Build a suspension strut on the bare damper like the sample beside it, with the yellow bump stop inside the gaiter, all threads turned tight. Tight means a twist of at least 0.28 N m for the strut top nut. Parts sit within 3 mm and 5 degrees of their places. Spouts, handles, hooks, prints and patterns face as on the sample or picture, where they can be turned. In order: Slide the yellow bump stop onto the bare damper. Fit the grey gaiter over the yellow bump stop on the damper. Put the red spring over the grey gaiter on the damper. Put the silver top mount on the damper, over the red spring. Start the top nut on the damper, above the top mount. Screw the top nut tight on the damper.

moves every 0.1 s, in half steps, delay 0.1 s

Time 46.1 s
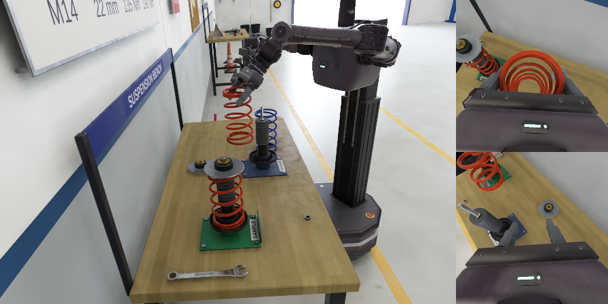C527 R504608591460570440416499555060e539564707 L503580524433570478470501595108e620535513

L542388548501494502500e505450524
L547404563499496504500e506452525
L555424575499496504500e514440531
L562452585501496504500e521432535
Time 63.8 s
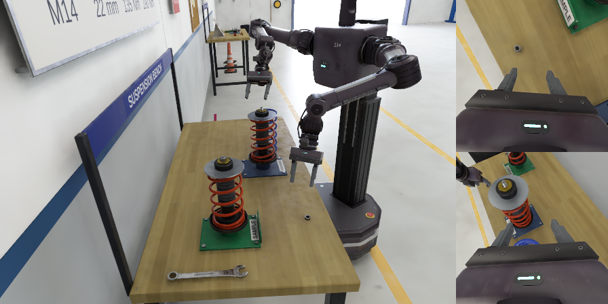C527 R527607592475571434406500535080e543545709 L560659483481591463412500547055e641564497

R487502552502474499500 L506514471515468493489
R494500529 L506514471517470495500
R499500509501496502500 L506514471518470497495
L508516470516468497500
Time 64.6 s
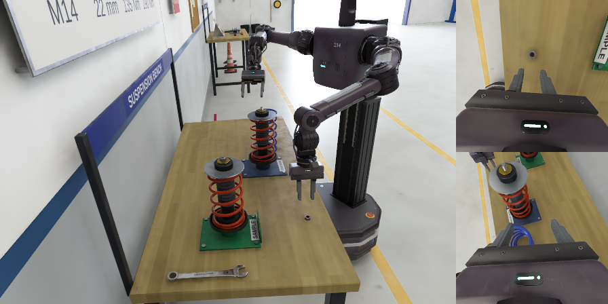C527 R524608601486571431402500520080e552554722 L561666469501599486400500495034e625571504

L503514476515470502500
L504512478513474502500
R503498501 L503512484509480503500e443520545
L506508486508482504500e454518542
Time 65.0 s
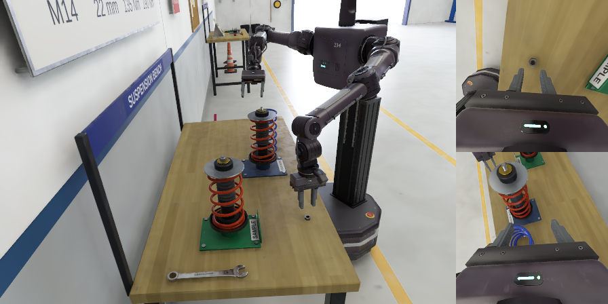C527 R524608601486571431402500520080e552554722 L561669465501600497403500477034e616575510

L503496491505486503500e464514532
L501492497e483508518
hold
hold
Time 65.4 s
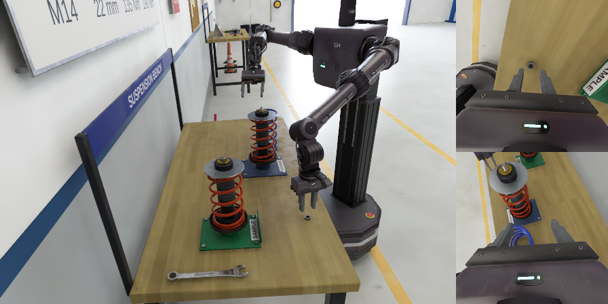C527 R524608601486571431402500520080e552554722 L561670463500600500405500470034e610578516

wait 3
R502498499
R504498499
hold
hold
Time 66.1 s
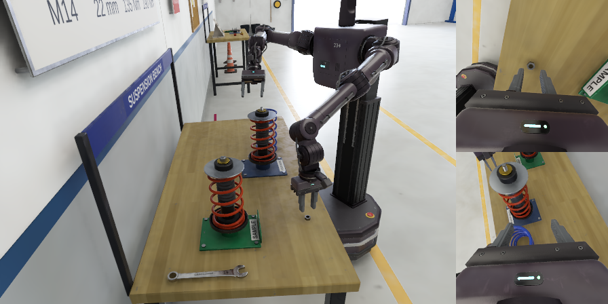C527 R524608600486571431402500520080e552554722 L561670463500600500405500470034e610578516

L506500505500498500500
L508508506500488500500e499506503
L508516506501476502500e501510502
L508520504501472502500e499514504
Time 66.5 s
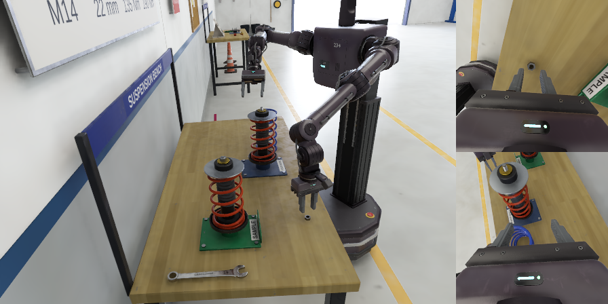C527 R524608601486571431402500520080e552554722 L561672463500600500408500461034e610579517

L506522506500472500500e498516507
L506522506500472500500e498516507
L506522505500476500500e499516509
L505522503500486500500
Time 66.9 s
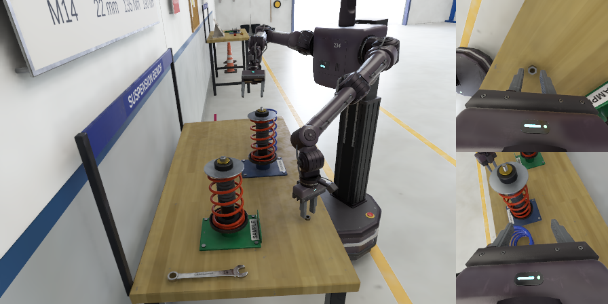C527 R524608600486571431402500520080e552554722 L561677463500600500417500444034e610581517

L506518505
L504510505
L505502503
hold
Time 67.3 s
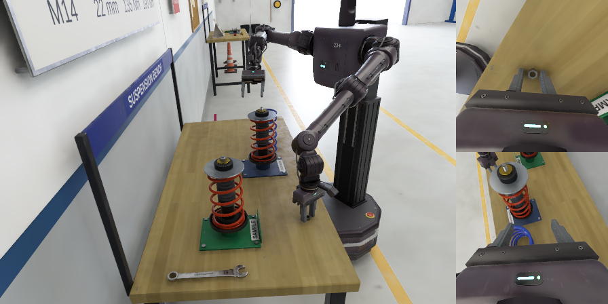C527 R524608601486571431402500520080e552554722 L561681463500600500419500441034e609584519

L505496503501500502466
hold
hold
hold
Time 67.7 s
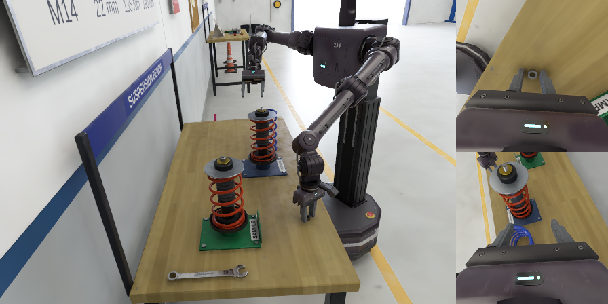C527 R524608600486571431402500520080e552554722 L561681463500600501419500441031e610584519

hold
hold
hold
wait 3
L508496506
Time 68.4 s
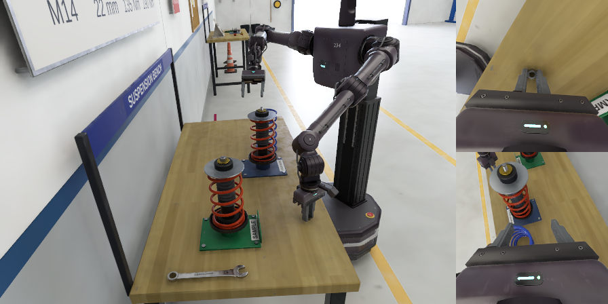C527 R524608600486571431402500520080e552554722 L561681463500600501419500441018e610584519

hold
L506496505500500500500
hold
hold
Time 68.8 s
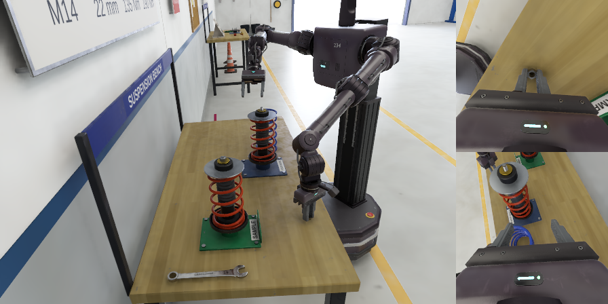C527 R524608600486571431402500520080e552554722 L562680463500600501419500441018e610584518

L504470507500498500500
L504442513500494500500
L499424530500486500500
L493418546500480500500
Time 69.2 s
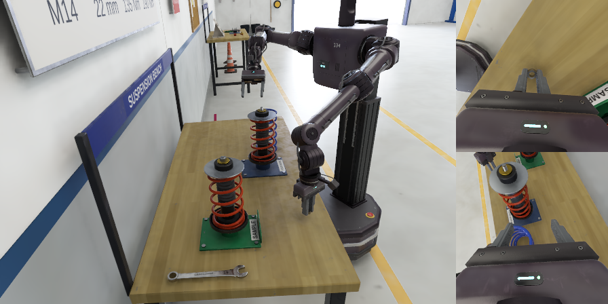C527 R524608600486571431402500520080e552554722 L561671466500600500423500437018e615574511

L490412554500474500500
L486412561502472499500e524450482
L481412567502472499500e511444495
L481414567502470499500e504436499
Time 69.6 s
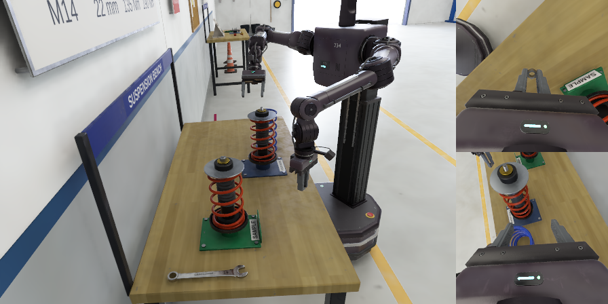C527 R524608600486571431402500520080e552554722 L558653476499600500435500424018e623565505

L482418569500470500500e494434508
Re496492495 L482422571500472500500e490438514
L479424574502472499500e483440520
L479426574502470499500e479436527
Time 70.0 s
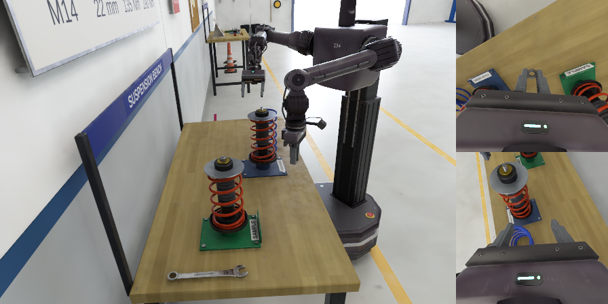C527 R524608601486571431402500520080e552553722 L553635492499600500454499411018e625550505

L478430576500470500500e477438532
L477432581500470500500e475446535
L476436583502470499500e473446542
L474438584502470499500e471450547
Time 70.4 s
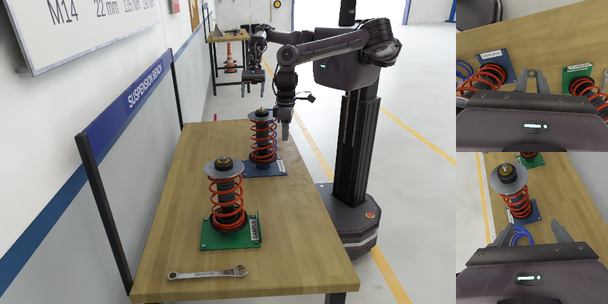C527 R524608601486571431402500520080e552553721 L546618511500600500478500402018e620533513

L474442586500472500500e472454551
L473446588501472502500e471458553
L474448590501470502500e469464554
L472452591502470499500e468470558
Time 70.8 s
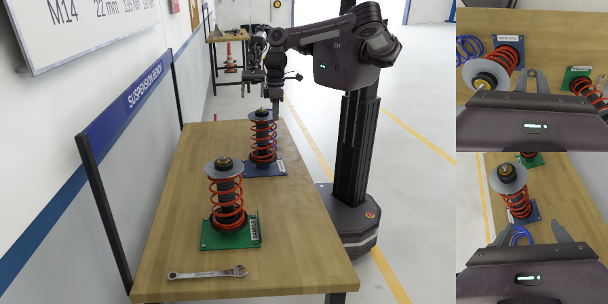C527 R524608601486571431402500520080e552553721 L541607529499600500498499400018e616525522

L472458591502470499500e465474563
L472460592500472500500e466480565
L476466583501474502500e471484561
L480474569501478502500e476492551
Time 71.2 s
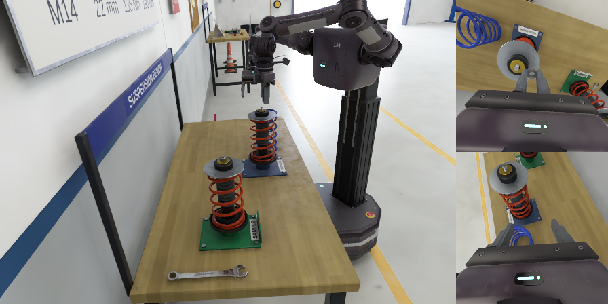C527 R524608601486571431402500520080e552553721 L533597551500600499523500403018e609517538

L490484541500486500500e481500533
L498494515e492502515
hold
hold
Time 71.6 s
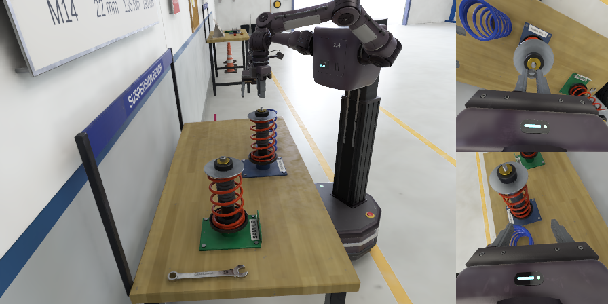C527 R524608601486571431402500520080e551553721 L531596557500600499529500404018e607517542

hold
hold
L504498499
L503500495
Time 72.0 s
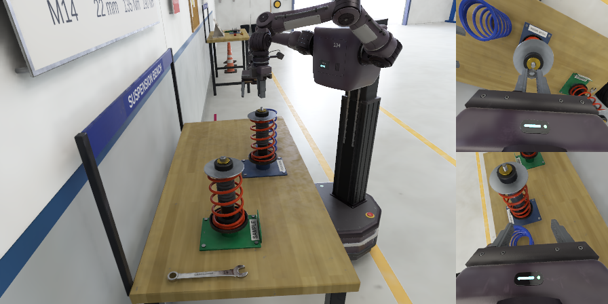C527 R524608601486571431402500520080e552553721 L531596557500600499528500404018e607517542

hold
hold
hold
hold
L503518497503500501500
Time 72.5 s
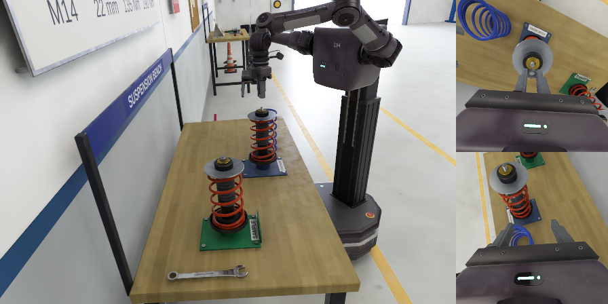C527 R524608601486571431402500520080e552553721 L531596556500600499528499404018e607517542

L503536495
L503538495
L502530499
L503524501
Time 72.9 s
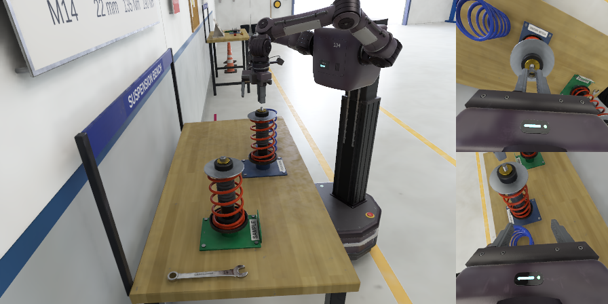C527 R524608601486571431402500520080e552553721 L531603556499600501528501404018e605521539

L504520501
L504520501
L504518499
L504510499
